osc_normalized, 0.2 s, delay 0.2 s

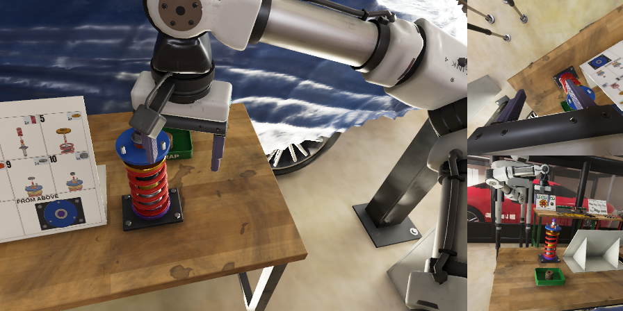R 627 91 1098, 0 0 -100, 47 88 0, 80. Camera 320 185 1446, 60 -34 -73, -40 -91 10

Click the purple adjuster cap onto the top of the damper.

done
